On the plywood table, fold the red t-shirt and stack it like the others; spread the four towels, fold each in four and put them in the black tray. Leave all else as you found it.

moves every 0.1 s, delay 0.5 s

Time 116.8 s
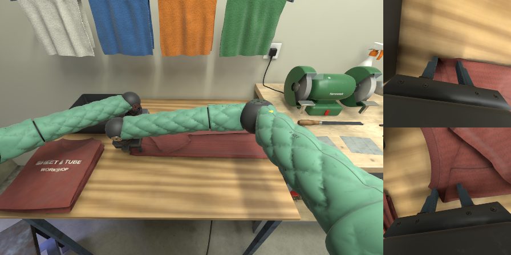C541 R434662391501594534600499501036e558588363 L433662438500594534600500500036e351594324 E500541

R506501499 L505502499
R505502499500500500493 L504502499500500500493
R505502500 L505502499
R504502500500500501497 L504502499500500500496
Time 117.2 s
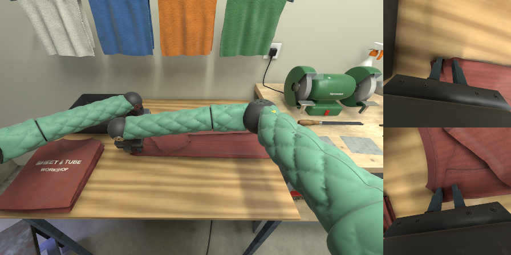C541 R435662391500594534600500501024e560589363 L434662438500594534600500501024e351595325 E500541

R504502499
R503502499500500500495 L502502499
hold
L502502499
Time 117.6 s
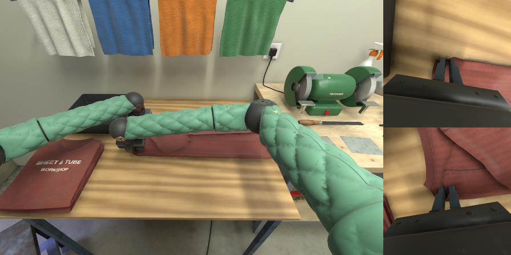C541 R437662391501594534600499500011e561589363 L436662438500594535600500501011e352595326 E500541

R502501499
hold
R502502499 L502502499
R501502499
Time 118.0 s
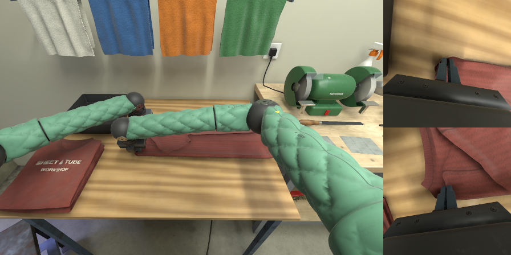C541 R438662391500594534600499500002e562589363 L437662438500594535600500501005e352595326 E500541

hold
hold
hold
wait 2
L502503499
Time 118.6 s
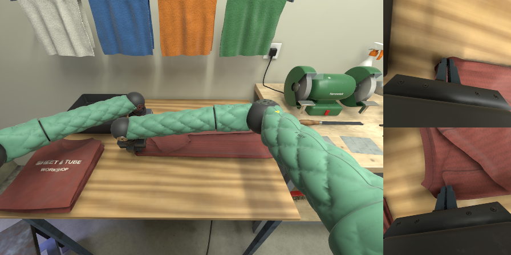C541 R438662391500594534600499500002e562589363 L437662438500594535600500501005e353595326 E500541

hold
L501502499
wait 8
L501503499
hold
hold
L501502499
hold
hold
hold
hold
hold
L501503499
hold
L501502499
hold
hold
hold
hold
hold
hold
L501503499
hold
hold
L501502499
hold
hold
hold
L501503499
hold
L501502499
hold
hold
hold
hold
hold
L501503499
hold
hold
R501498499 L501499499
R501494499 L501494499
R501489499 L501490499500500501495
R501485499 L502485499
R501482498 L502482498
R501480498 L501479498
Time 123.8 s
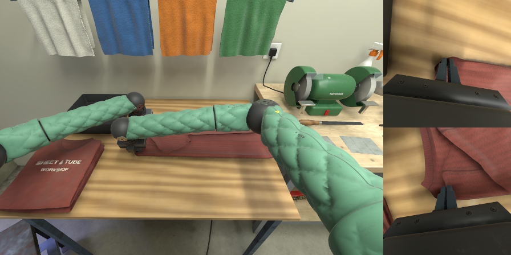C541 R438661391500594534600499500002e562589362 L437661438500594534600500501004e353595326 E500541

R500478499e497490502 L500478499
R500476499e497489502 L500476499
R500474499e497489502 L500474499
R500472499e498490502 L500471499
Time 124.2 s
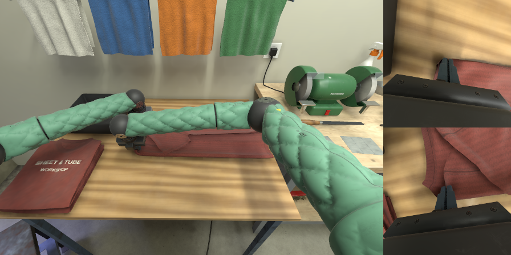C542 R438655390500594534600499500002e563586362 L437656437499594534600501501002e352593325 E500541

R499469499e497489502 L499469499
R499467499e497488502 L499467499
R499463499e496486502 L499464499
R499465499e497486502 L499465499
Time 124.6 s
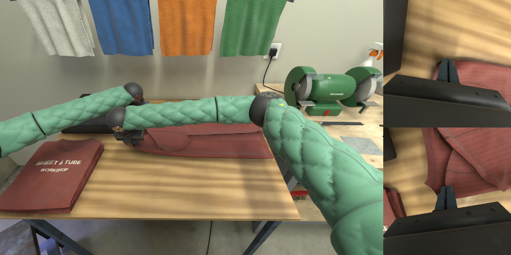C541 R438646390500594534600499500002e563581364 L437646437499594534600501501002e351590326 E500541

R500477499e497492501 L500477499
Re497500500 L501491499
hold
hold
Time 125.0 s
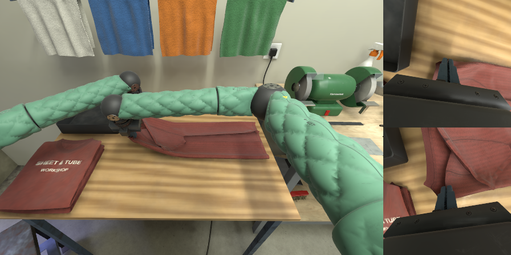C542 R437632391500594534600500500002e563574365 L436632437499594535600501501002e350584326 E500541

hold
hold
R500498498
R500498498 L501498499
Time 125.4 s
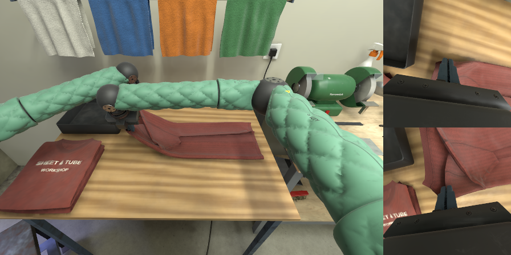C541 R437628391500594534600499500002e563571365 L436628437499594534600501501002e349582327 E500541

hold
hold
hold
hold
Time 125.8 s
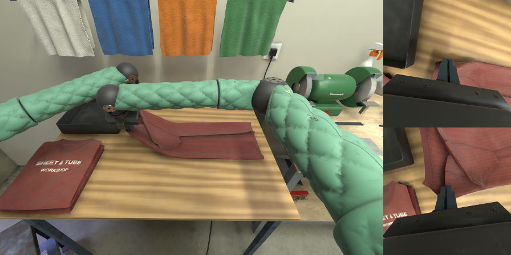C542 R437628390500594534600499500002e563571365 L436628437499594534600501501002e349582327 E500541

hold
R501484499 L501483499
R501470499 L501469499
R501463498e496483502 L501463498
R502466498e497484502 L502465498e504488507
R501467499e496487501 L502467499e504486507
R501468499e496489500 L502467500
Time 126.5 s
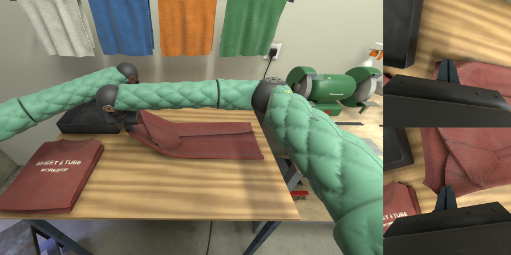C542 R437626390500594534600499500002e563570365 L436626437499594534600501501002e349581327 E500541

R501471498e496489500 L502471499e506492507
R501472499e496488501 L503470499
R503473499e498491500 L505473499e507497508
R506470499e501489500 L506469500e508489508
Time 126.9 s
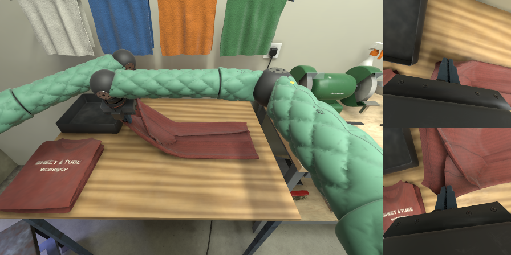C541 R437611390500594534600500500002e563562366 L436611437499594535600501501002e349574328 E500541

R510470498e504488500 L510470499e509487509
R514476498e507493500 L513476498e507497507
R516477500e509494500 L515477499e513496512
R517482500e511496500 L517482499e515497513
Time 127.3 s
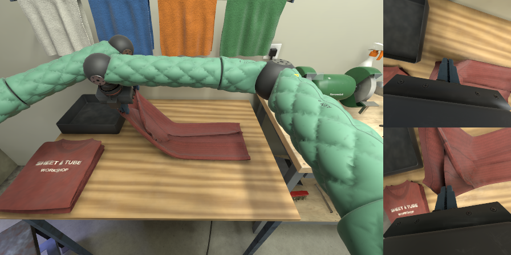C541 R437599390500594534600499500002e563554366 L437599437499594534600501501002e350568330 E500541

R519488499499500502500e516501499 L520487500500501501500e518496515
R523492498499500503500 L523492499500501503500e518497515
R528493498500500504500 L529493498500500504500
R531494499500500505500 L531493498500500504500
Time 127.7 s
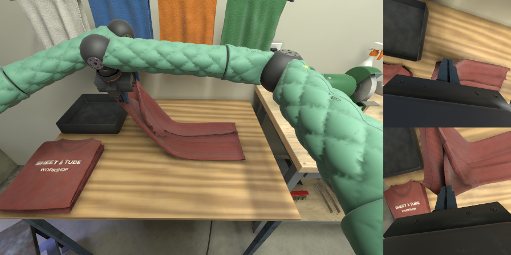C541 R441589390500594534600500500002e567550366 L441589437499594535600500501002e353565334 E500541

R532495499500500504500 L532494498500500504500
R532496498500500504500e536509494 L533497498500500503500
R531498498500500504500e534507493 L531499499500500503500
R531500499500500504500 L531499499500500504500
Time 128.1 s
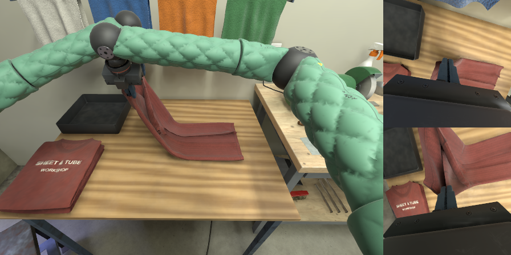C542 R450585390498594534600503500002e578550365 L450585437497594534600503500002e360562339 E500541

R530503498499500504500 L531501498500500504500
R531503499499500504500 L532503498500500504500
R532504499500500504500 L532505499500500504500
R530505498500500504500 L530505499500500504500e529499514
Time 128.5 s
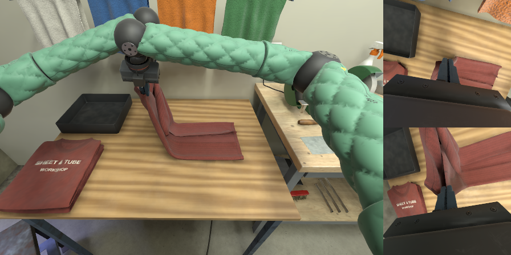C542 R463584390491594534600509500002e594552362 L463584437492594534600508500002e369561346 E500541

R519504498 L519502498
L507499498
hold
R498498499
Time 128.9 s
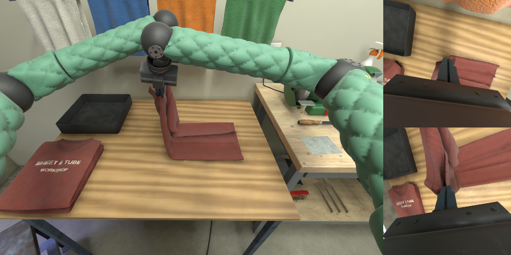C542 R476586390486593533599515500002e608557358 L476586437486593534599514500002e381560352 E500541

hold
hold
hold
hold
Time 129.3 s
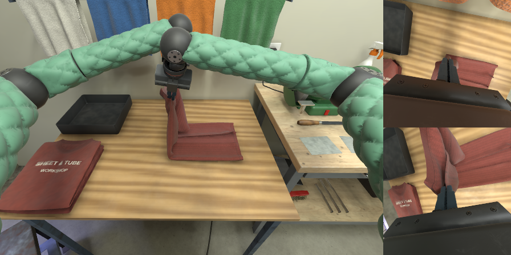C542 R482588390483593533598518500002e613560356 L482588437484593534599517500002e384560354 E500541

hold
hold
hold
hold
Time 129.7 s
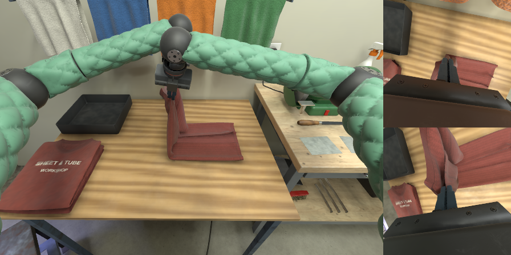C542 R482588390483593533598517500002e613559356 L482588437484593534599517500002e384560354 E500541

hold
hold
hold
hold
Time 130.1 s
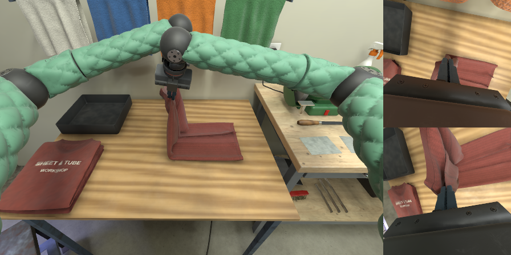C542 R482588390483593533598517500002e613559356 L482588437484593534599517500002e384560354 E500541

hold
hold
hold
hold
